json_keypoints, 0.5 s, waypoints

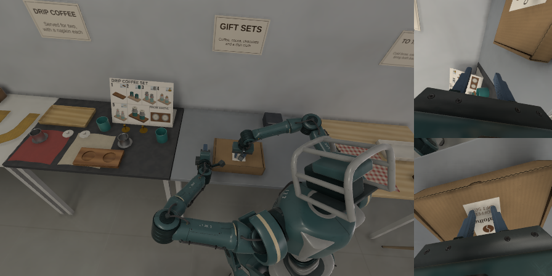R 490 -24 92, 15 -7 -99, 51 86 1, 35. L 542 178 185, 83 -45 -34, -30 16 -94, 50. Base. Camera -50 514 1058, 57 -33 -75, -44 -89 5
{"right": {"points": [471.9, -15.2, 210.2, 476.3, -47.7, 91.6, 504.0, -0.4, 92.3]}, "left": {"points": [443.1, 231.4, 225.7, 531.8, 183.3, 151.8, 552.8, 172.0, 217.8]}, "base": [0.0, 0.0, 0.000]}

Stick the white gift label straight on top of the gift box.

{"right": {"points": [471.1, -14.4, 223.4, 466.7, -62.5, 104.6, 512.2, 15.1, 105.6]}, "left": {"points": [443.2, 231.3, 225.6, 531.9, 183.2, 151.7, 553.0, 171.9, 217.7]}, "base": [-0.1, -0.2, 0.000]}
